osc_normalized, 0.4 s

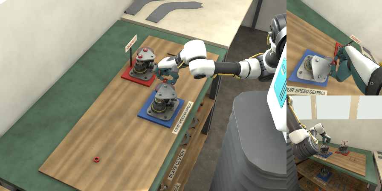R 351 -371 146, 0 0 -100, 82 -57 0, 7, tips 18 32 106, 19 63 108, 6 45 63, -10 42 56, -22 42 51. Camera 420 648 1074, 2 -71 -70, -100 -3 1

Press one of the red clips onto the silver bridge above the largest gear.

[-0.005, 0.008, -0.006, 0.000, 0.000, 0.000, 1.00, 0.000, 0.000, 0.000, 0.000, 0.000, 0.000, 0.000, 0.000, 0.000, 0.000, 0.000, 0.000, 0.000, 0.000, 0.000]
